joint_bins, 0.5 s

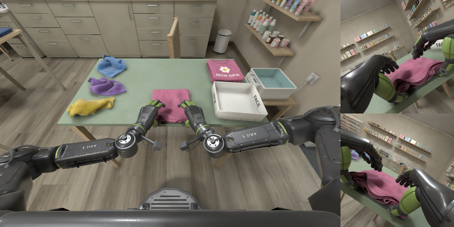R joints 73 41 -118 124 -32 -70 121, 466 -56 41, 60 34 -73, 73 14 67, 67, tips 15 6 124, 21 88 125, 4 88 125, -13 89 121, -28 90 109. L joints 42 44 -81 124 -32 -54 97, 465 43 43, 58 -37 -73, -73 16 -66, 67, tips 15 -6 124, 21 -88 125, 4 -88 125, -13 -89 122, -27 -89 109. Torso joints 360. Base. Head 0 52. Camera 97 0 521, 62 0 -79, 0 -100 0

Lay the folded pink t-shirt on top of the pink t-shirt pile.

133 130 131 123 140 139 127 179 128 128 128 128 128 128 128 128 128 128 128 128 128 128 128 135 127 129 123 144 131 122 181 128 128 128 128 128 128 128 128 128 128 128 128 128 128 128 128 128 128 128 128 128
